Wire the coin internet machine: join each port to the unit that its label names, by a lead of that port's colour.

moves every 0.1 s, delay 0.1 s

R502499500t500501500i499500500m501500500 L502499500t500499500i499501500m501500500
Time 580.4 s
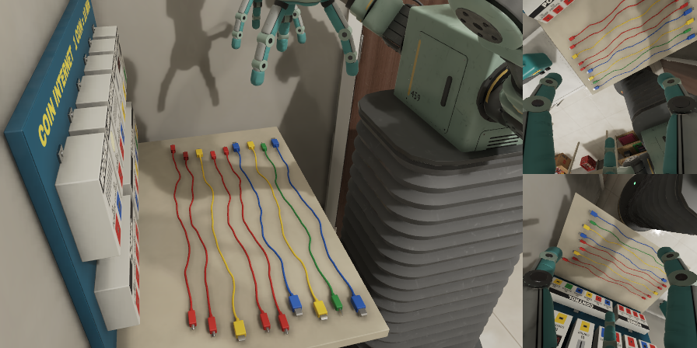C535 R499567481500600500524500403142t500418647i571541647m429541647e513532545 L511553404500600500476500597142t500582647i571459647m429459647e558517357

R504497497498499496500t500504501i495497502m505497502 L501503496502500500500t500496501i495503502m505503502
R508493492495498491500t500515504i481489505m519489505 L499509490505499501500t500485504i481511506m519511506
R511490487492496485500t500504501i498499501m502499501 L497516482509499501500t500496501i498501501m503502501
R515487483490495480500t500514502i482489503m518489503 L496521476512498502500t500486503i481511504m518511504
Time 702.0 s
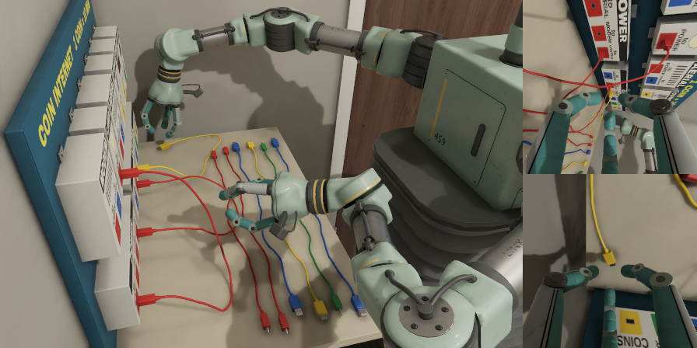C535 R427642509476597494490492401038t500473647i524513647m477513647e512576520 L484619401407526526464416458030t500523646i520489647m480489647e544598316

hold
R503498499502496501500i499500500m501500500
R503498499505492503500t500504499i494497498m505497498
R504498499509487505500t500503500i496498500m503498500
R505498499512484506500t500502499i497498499m503498499
R506499499515483507500t500505499i494497498m506497498
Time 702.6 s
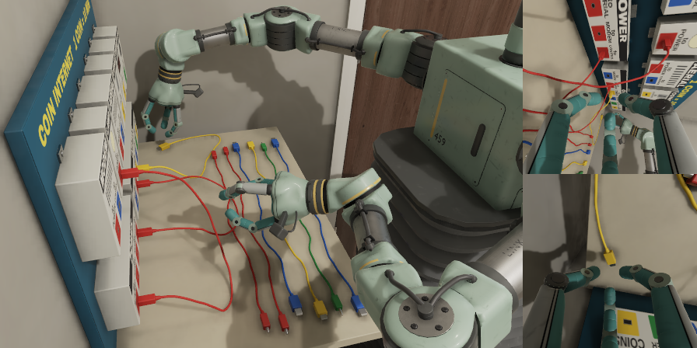C535 R427642509474597496496495400031t500476646i520512646m480511646e512575522 L484619401407526526464416458030t500523646i520489647m480489647e544598316

R506499498517484508500t500501500i499500500m501500500
R506500497519485509500t500503500i496498499m504498499
R506499496520485509500t500499501i501501501m499501501
R507499496520485510500t500503499i496498499m503498499
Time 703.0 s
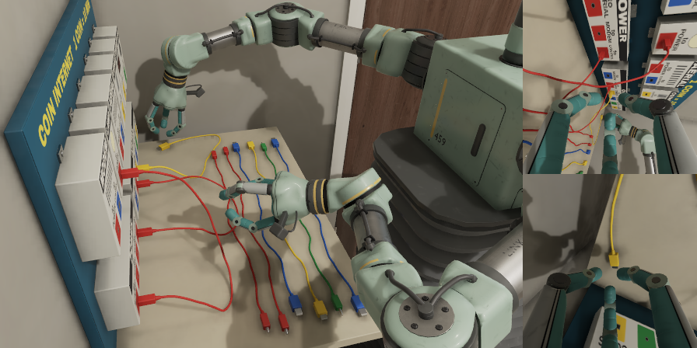C535 R428642509467594507513512402025t500478646i517510646m483510645e515574526 L484619401407526526464416458030t500523646i520489647m480489647e544598316

R508499497520485510500t500499500i502501501m497501501e505494506
R509500498519485510500e507495508
R508499498518483510500t500498501e506498508
R509499498516482510500
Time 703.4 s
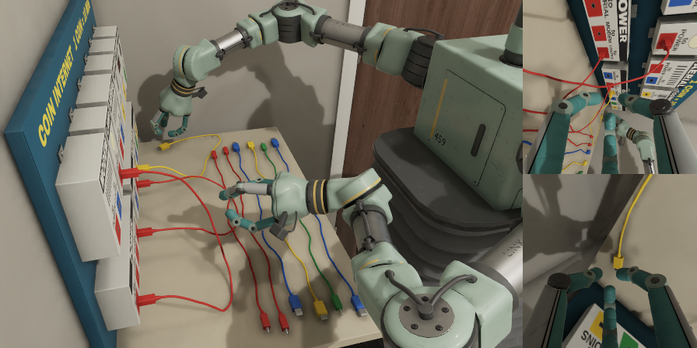C535 R430642509455587520525533409025t500479646i517510646m483510646e517572529 L484619401407526526464416458030t500523646i520489647m480489647e544598316

R508499499514480509500
R508500500513479509500
R507500500513478508500
R506500499513478509500
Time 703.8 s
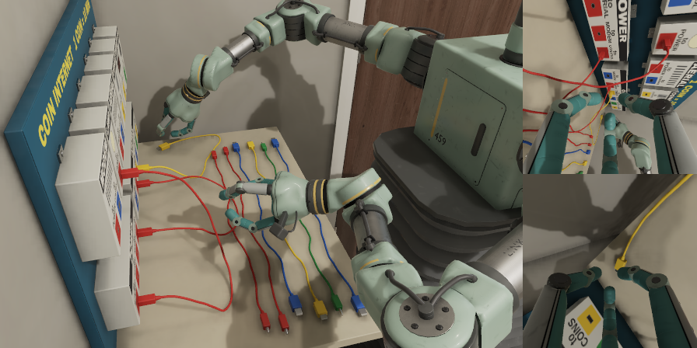C535 R431642509443579523538550422028t500478647i518511646m481510646e521573533 L484619401407526526465416458030t500523646i520489647m480489647e544598316

R506501498513479509500
R505502497513479509500
R504503497513479509500
R503503498512478508500
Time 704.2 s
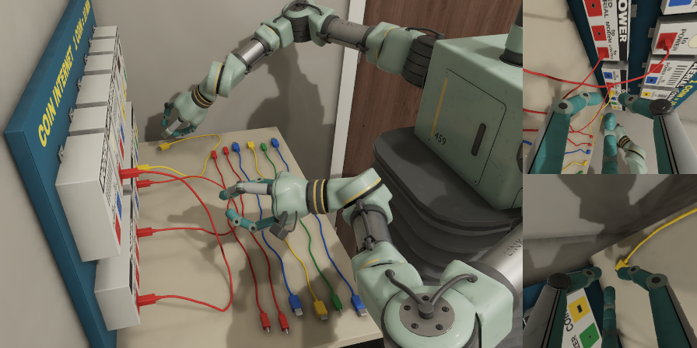C535 R432643509432570519548563439028t500478647i518511646m481510646e525575538 L484619401407526526464416458030t500523646i520489647m480489647e544598316

R503503499511477506500
R503502502510476503500
R503501503509475501500
R503501505508475498500
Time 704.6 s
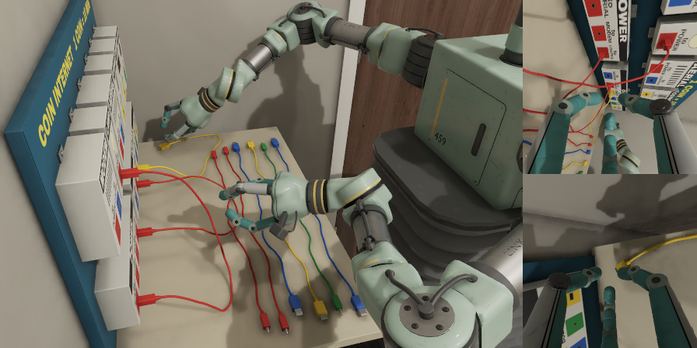C535 R432644508424564510555573460028t500478647i518511646m481510646e529578542 L484619401407526526464416458030t500523646i520489647m480489647e544598316

R503500506508475497500e511498509
R503499508508476495500e509497507
R504499508509476495500e508498506
R504498508509477495500e507498505
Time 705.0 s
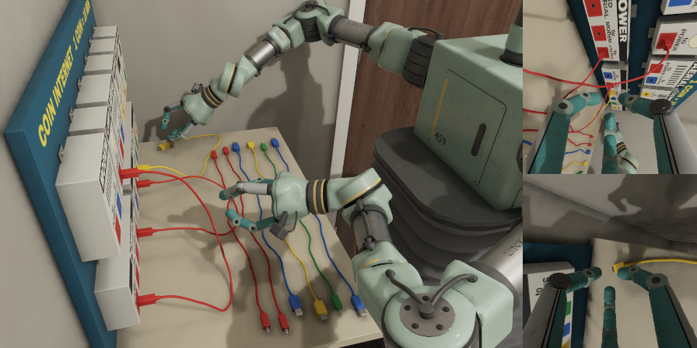C535 R433645510425566496565574482028t500478647i518511646m481510646e533577546 L484619401407526526464416458030t500523646i520489647m480489647e544598316

R504498508509478496500e504499503
R504498507509480498500e504502503
R505499506508483499500e504503503
R507502505507486500500e505507504
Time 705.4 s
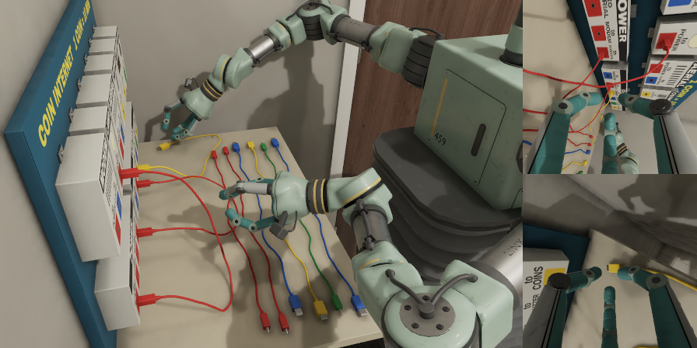C535 R434645512430570486570571503028t500478647i518511646m481510646e535577547 L484619401407526526465416458030t500523646i520489647m480489647e544598316

R509504505506489501500e505507504
R508504503e503504502
hold
R504500500501498501500
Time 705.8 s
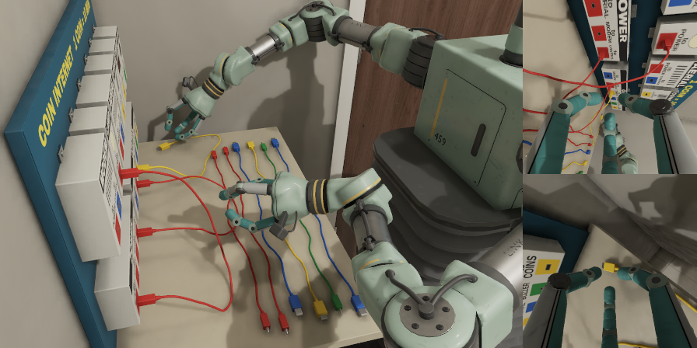C535 R436646514432571481569571517028t500478647i518511646m481510646e538579549 L484619401407526526464416458030t500523646i520489647m480489647e544598316

hold
hold
hold
R494505497500499500500
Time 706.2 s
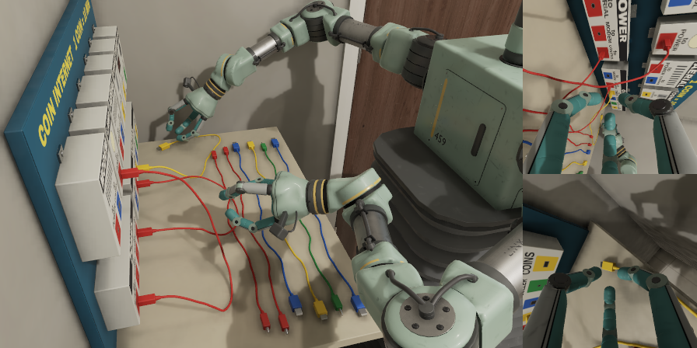C535 R436647514432570481568571519028t500478647i518511646m481510646e538579549 L484619401407526526465416458030t500523646i520489647m480489647e544598316

R487510496
R480516493500498500500
R478517493
R481515493
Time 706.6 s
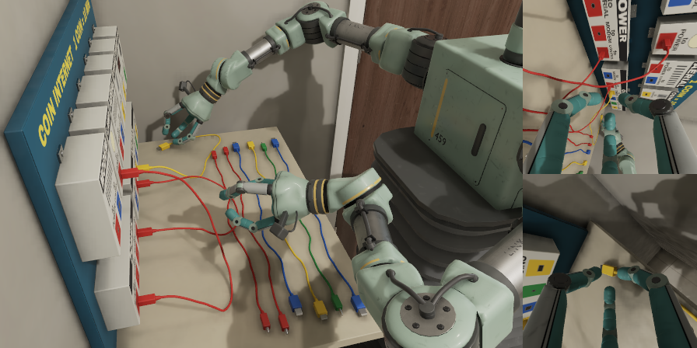C535 R432650513432571480568571520028t500478647i518511646m481510646e535579547 L484619401407526526465416458030t500523646i520489647m480489647e544598316

R486510495
R493505496
Rt500504500i497498500m503499500
R500502499t500505500i496498500
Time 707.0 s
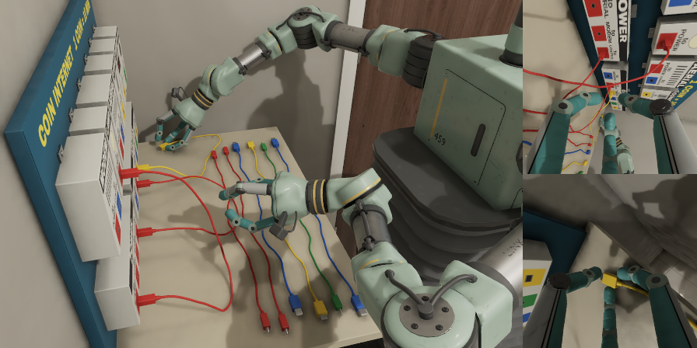C535 R428654512432570479568571520027t500478647i518510646m481510646e529581542 L484619401407526526464416458030t500523646i520489647m480489647e544598316

R501504499t500505500m503499500
R501504499t500505500i500501500m499501500
Rt500505500
Rt500505500m499503501
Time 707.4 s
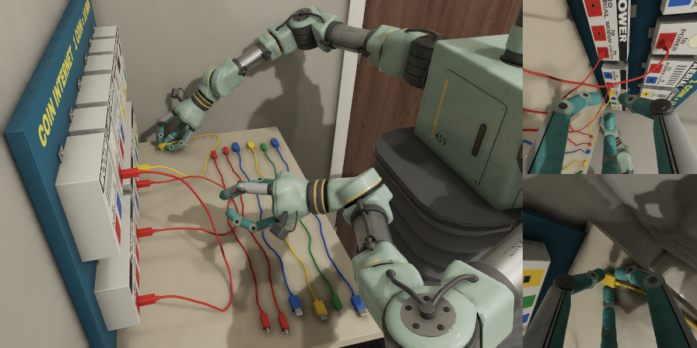C535 R428654512432570479567571520019t500484647i516507646m483508646e529582542 L484619401407526526465416458030t500523646i520489647m480489647e544598316

Rt500505500i501503501
Rt500505500
Rt500505500
Rt500505500
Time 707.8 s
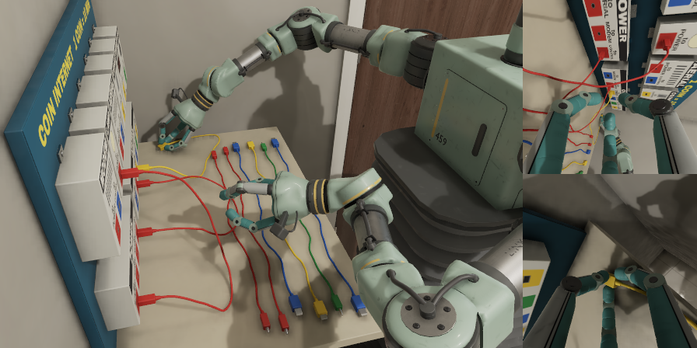C535 R428655512432570479567571520015t500491647i516507646m483507645e529582542 L484619401407526526465416458030t500523646i520489647m480489647e544598316

Rt500501500i500502501m500503501
Rt500504497i494499498m506499498
Rt500505497i493498498
Ri492498497m507498498
Rt500505498m507498498
R503500499501500499500t500506497i491498497m508498497
R511491500501501497500t500507496i490497496m509498496
R520479501502501494500t500508496i489497496m511497496
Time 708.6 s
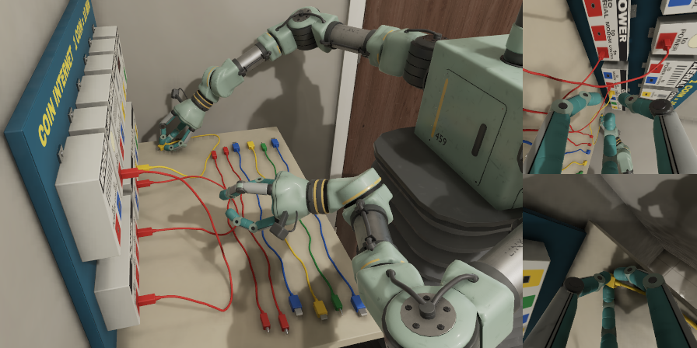C535 R428655512432570479567571520012t500493646i516506645m484507645e529582542 L484619401407526526465416458030t500523646i520489647m480489647e544598316

R532464501503502489500t500508496i488496494m512496495
R540452500504503484500i486495493m513495494
R545446496505504479500i485494492m515494492
R546444492506504476500t500505497i484493492m516494492
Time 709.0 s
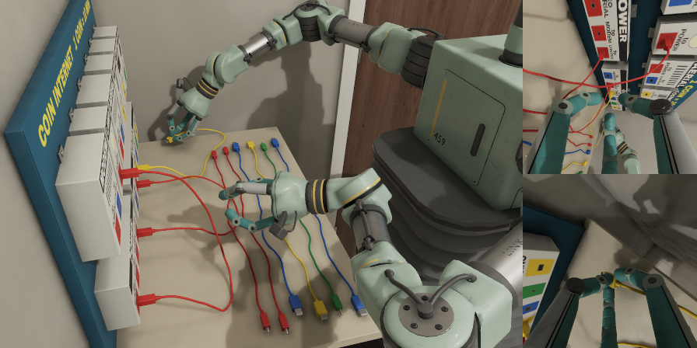C535 R436646512440578483575563520009t500497644i515507646m484507646e534577546 L484619401407526526465416458030t500523646i520489647m480489647e544598316

R545444486506504475500t500506497i483493491m517493491
R545444481506504476500
R546445474505504480500
R547447467503503486500m518494491
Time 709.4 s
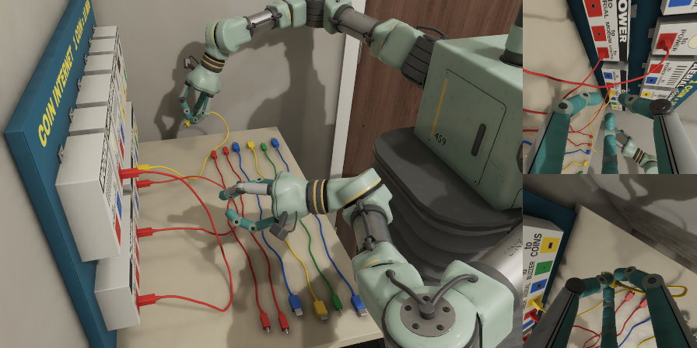C535 R450630509460591490589541519008t500497644i515507645m484507646e536569547 L484619401407526526465416458030t500523646i520489647m480489647e544598316

R544449459501503496500i483494491
R538452451499503505500
R528456444497504514500t500505497
R517459439496504520500
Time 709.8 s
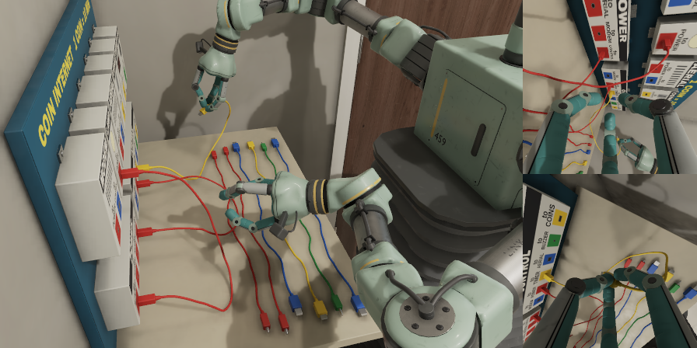C535 R462616497464593492591537517008t500497644i515507645m484507646e538561547 L484619401407526526465416458030t500523646i520489647m480489647e544598316

R508461435495503522500
R500461432496503522500i482495490m518495490
R492462432496502518500m519495490e473468465
R486463433497502514500
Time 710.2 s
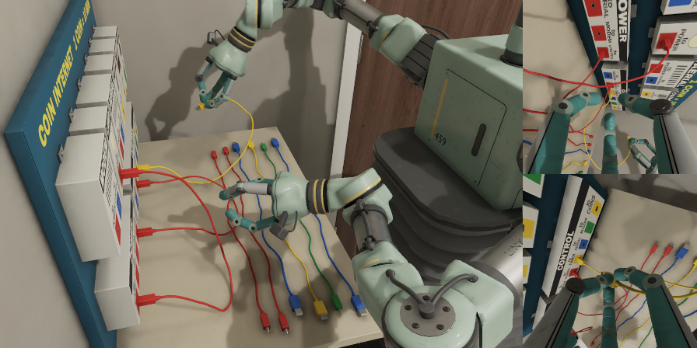C535 R464604479444582491582557512008t500497644i515507645m484507646e536557544 L484619401407526526464416458030t500523646i520489647m480489647e544598316

R480466437497502511500t500504498i483495491
R478470442498502509500
R478475449498502507500i482495491
R480480456499502506500
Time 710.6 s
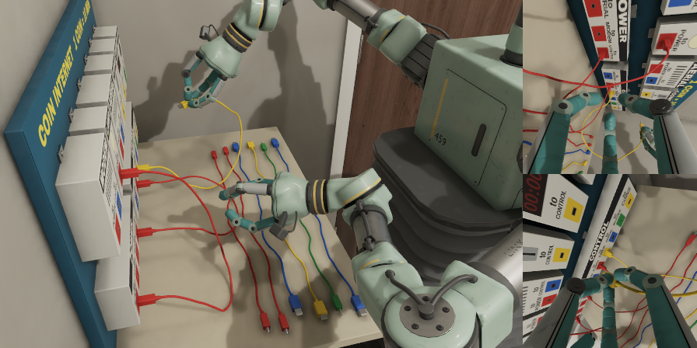C535 R457594460435575490575566508008t500497644i515507645m484507646e527546531 L484619401407526526465416458030t500523646i520489647m480489647e544598316

R486486469
Rm520495489
hold
Rt500503498
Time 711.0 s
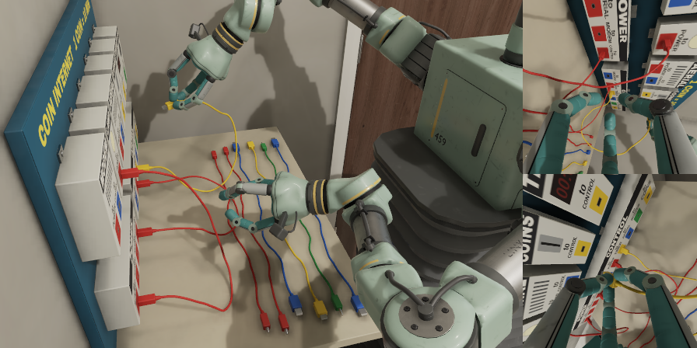C535 R453591451432572491572569507008t500497644i515507645m484507646e522542521 L484619401407526526464416458030t500523646i520489647m480489647e544598316

Ri482496490
Ri482496491
Rt500503499 B500500499
B500500490
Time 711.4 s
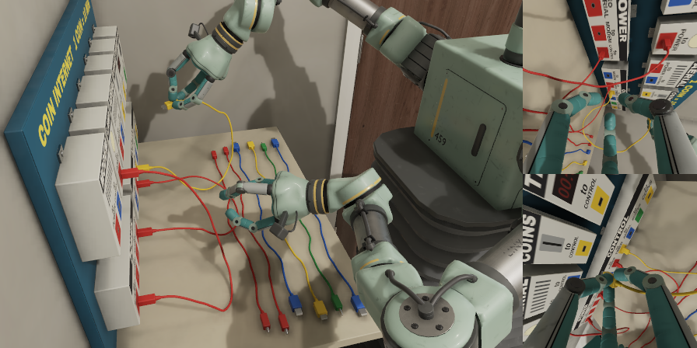C535 R452590451431572491572569507009t500497644i515507645m485507645e522541520 L484619401407526526464416458030t500523646i520489647m480489647e544598316

B500500473
Rm521495489 B501500453
Ri481496490 B501500440
B501500435
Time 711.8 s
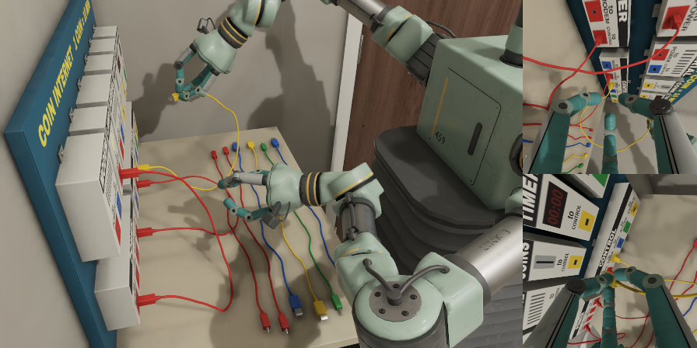C535 R455590464431572497572569501009t500497645i515507645m485508646e528541526 L482619412410526535461416461030t500523646i520489647m480489647e537598321

B501501439
Rm520495489 B501501449
B501500467
Rt500502499 B500500486
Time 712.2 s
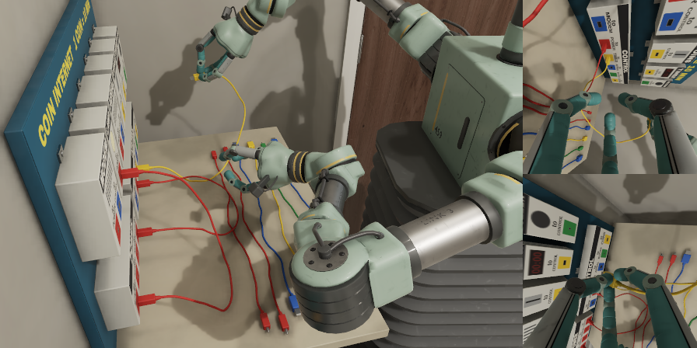C535 R463590489431572507571569489009t500497645i514507645m485508646e546542539 L481619434416526548455416468030t500523646i520489647m480489647e520598335

hold
Rm521495488
hold
hold
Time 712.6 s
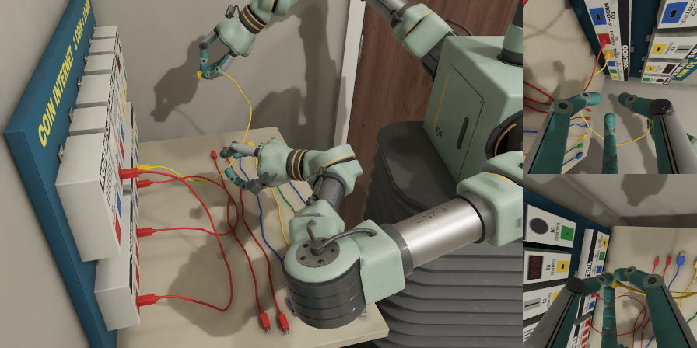C535 R464590490431572508571569488009t500497645i514507645m485508645e549542540 L482619434417526549455416469030t500523646i520489647m480489647e518598337

Rm520495489
Ri481497490
hold
hold
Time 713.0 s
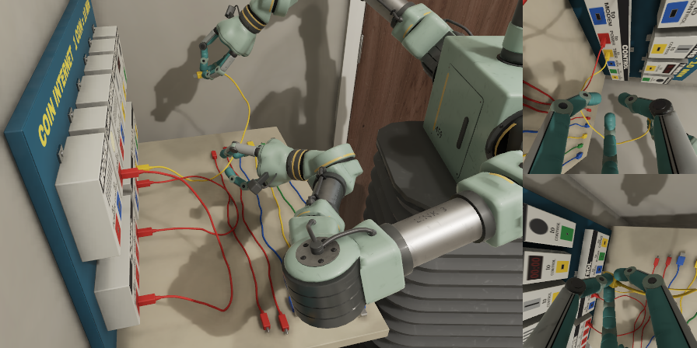C535 R464590490431572508571569488009t500496645i514507645m485508645e549542540 L482619435417526549455416469030t500523646i520489647m480489647e518598337

hold
R492496491500501501500
R481493482500502503500
R466492471501502505500
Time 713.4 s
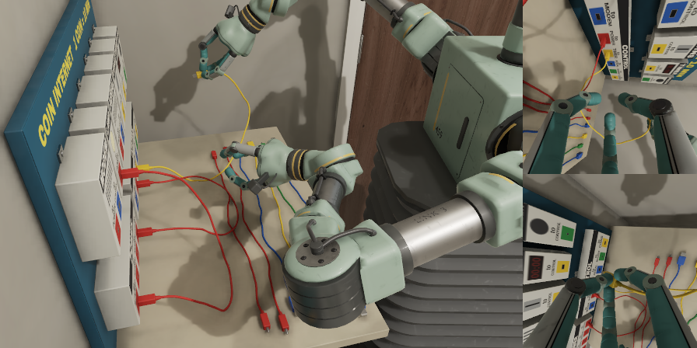C535 R463590490431572509571569488009t500497645i514507645m485508645e548541540 L482619435417526549455416469030t500523646i520489647m480489647e518598337

R456493465501503506500
R450499464501503505500
R449504467500503504500
R452508473500503503500
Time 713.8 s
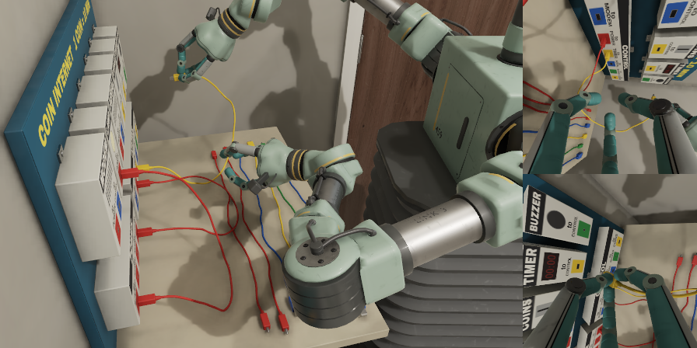C535 R450589480428569511567573486009t500497645i514507645m485508645e539540529 L481619435417526549455416469030t500523646i520489647m480489647e518598337

R457510480
R464509485
R471507490499500501500
R481504494
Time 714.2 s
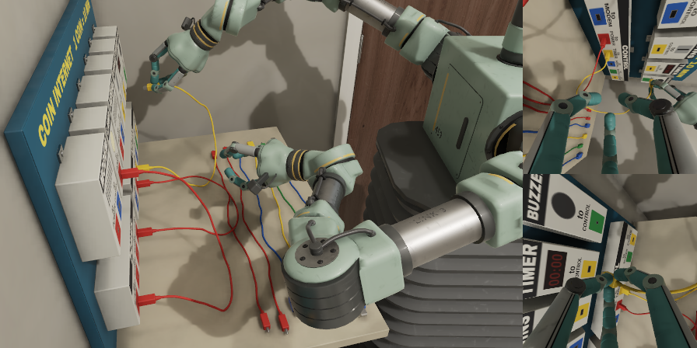C535 R437592474427567513566574485009t500497645i514507645m485508645e530544518 L481619435417526549455416469030t500523646i520489647m480489647e518598337

hold
R497499499500500501500
R500499499
hold
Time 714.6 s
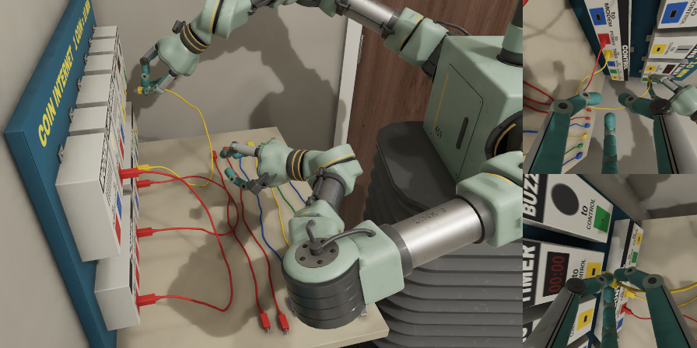C535 R433593473427567512565574484009t500497645i514507645m485508645e527546515 L482619435417526549455416469030t500523646i520489647m480489647e518598337

Ri480496490
hold
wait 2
R498498499501497501500
R494497498502495502500
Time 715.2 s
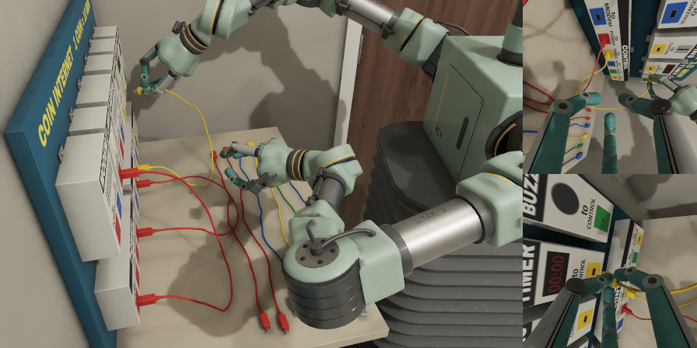C535 R433593473427567512565574485009t500497645i514507645m485508645e527547515 L482619435417526549455416469030t500523646i520489647m480489647e518598337

R491497498502494502500
R491498498501496502500
R491498497
R493498497
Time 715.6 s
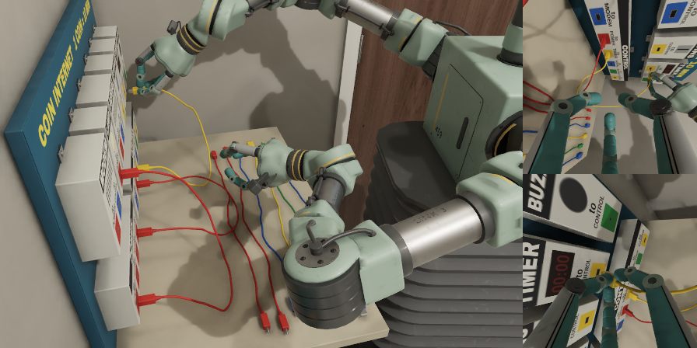C535 R430593472425565510564576489009t500497645i514507645m485508645e526548515 L482619435417526549455416469030t500523646i520489647m480489647e518598337

R493498497
R494498498
R494499498
R494499499
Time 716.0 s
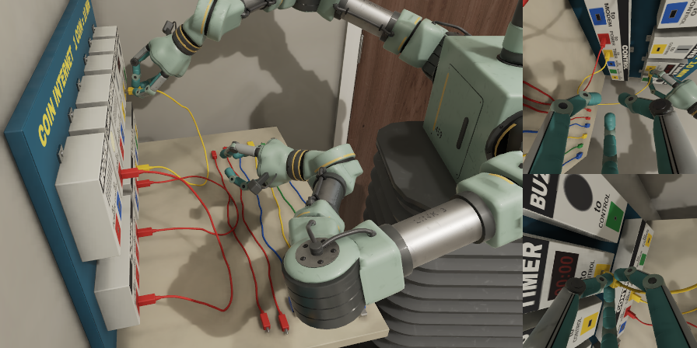C535 R428593472425565509564576489009t500497645i515507645m485508645e525549513 L482619435417526549455416469030t500523646i520489647m480489647e518598337

R495499499
hold
Ri480496490
hold
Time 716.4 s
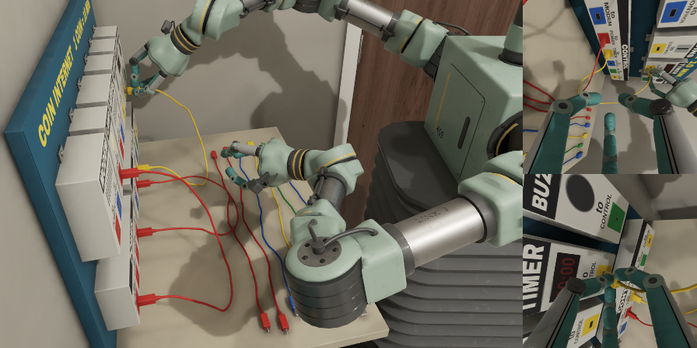C535 R427592472425565509564576489009t500498644i515508645m485509645e525549512 L482619435417526549455416469030t500523646i520489647m480489647e518598337

hold
Rm518493490 L498500504501502501500t500509500i507496500m493496500
L495500509501504502500t500517500i515492500m486492500
L491502516502506502500t500523500i521488500m479488500
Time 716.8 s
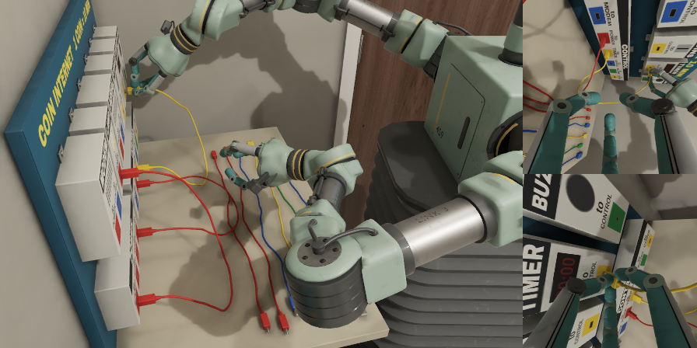C535 R427592472425565509564576489009t500498644i516508646m486510645e524549512 L482619435417526550455416469038t500528646i523487647m477487647e518598337

L489502520503508503500t500525500i523486500m477486500
L487503524504510503500t500524500i522487500m477487500
L486503527504511504500i515491499
L484504529504512505500
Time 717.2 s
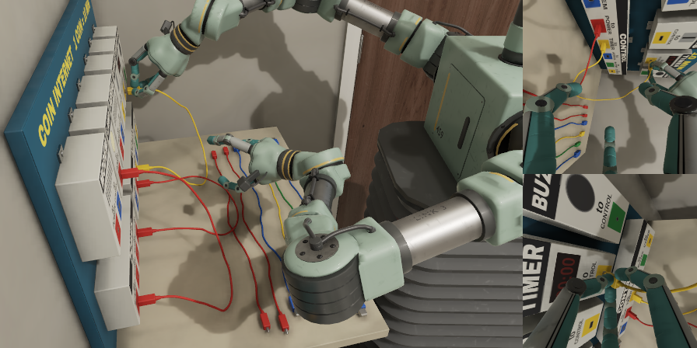C535 R427592472425565509564576489009t500498644i516508646m485510645e524549512 L478619441421522557455416470099t500558647i549471648m450471647e518598338

L483504531505513505500
L482503531505513505500
L482503531505513505500
Ri479496489m518492489 L483503532505513505500
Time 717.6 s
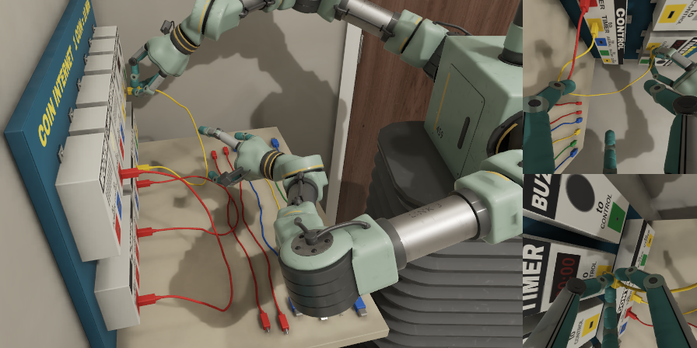C535 R427592472425565509564576489009t500498644i516508646m485510645e524549512 L473620451428515568456415471109t500563647i554469646m445469647e517599342

L483504531505513505500
L483504531505513505500
Ri479496490 L483504531504513505500
L483506530504511504500
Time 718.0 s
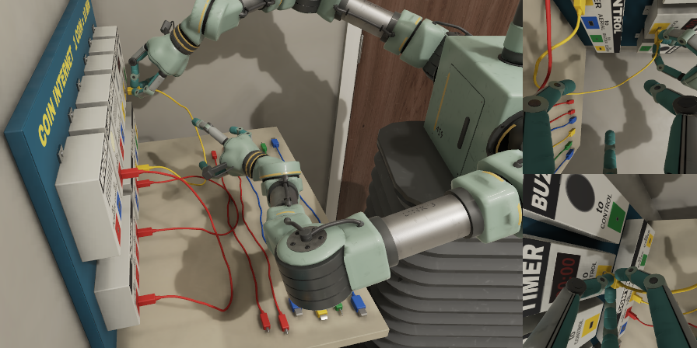C535 R427593472425565509564576489009t500498644i515508645m485510645e524549512 L468621461437508577457414473110t500563647i554469646m445469647e516602347

L484508528503508503500e500518527
L485510526
L485512523501503501500
R497499498 L487512521
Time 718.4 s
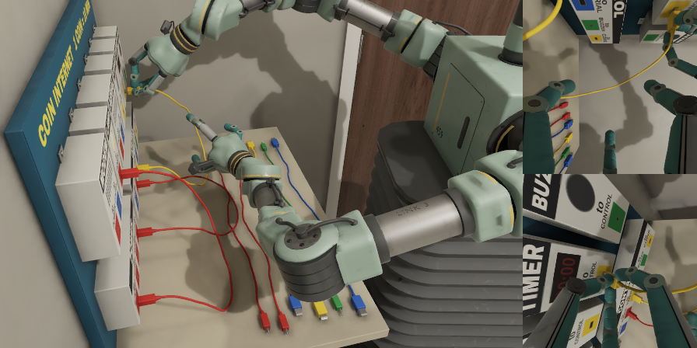C535 R427592472425565509564576489009t500498644i515508645m485510645e524549512 L463624470444503582457413474110t500563647i554468646m445469647e516607354

L488512518
R496499498 L489510516
R496499498 L490509514
R495499498 L492507512
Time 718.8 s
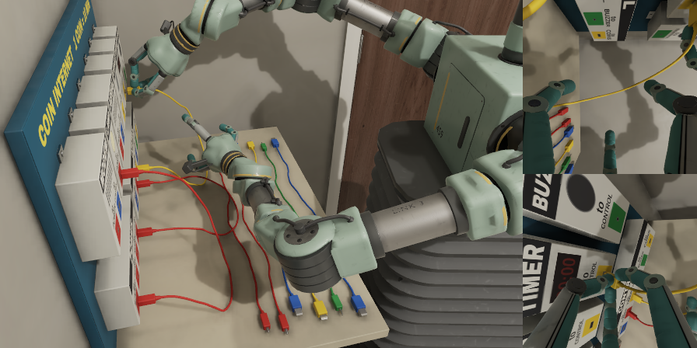C535 R427592472425565509564576489009t500498644i515508645m485510645e524549512 L459628476445503583457413475110t500563647i554468646m445469647e516612361

L493506509
L495504506
Ri480498490m517490490
Rm517489491
